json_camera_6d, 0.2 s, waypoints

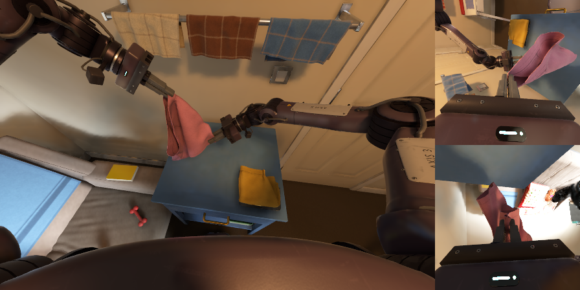R -29 -24 615, -86 45 26, 24 78 -58, 9. L -140 -150 419, 73 39 57, -69 38 62, 2. Base. Camera 704, 0 -60 -80
{"right": {"position": [-0.029, -0.024, 0.615], "rotation": [0.461, 0.435, 0.773, 0.237, 0.779, -0.580], "gripper": 0.009}, "left": {"position": [-0.140, -0.150, 0.419], "rotation": [-0.028, 0.842, -0.539, -0.687, 0.375, 0.622], "gripper": 0.002}, "base": [0.000, 0.000, 0.000]}

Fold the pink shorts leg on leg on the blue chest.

{"right": {"position": [-0.013, -0.030, 0.612], "rotation": [0.525, 0.409, 0.746, 0.205, 0.790, -0.578], "gripper": 0.005}, "left": {"position": [-0.143, -0.154, 0.427], "rotation": [-0.036, 0.853, -0.521, -0.684, 0.359, 0.635], "gripper": 0.004}, "base": [0.000, 0.000, 0.000]}
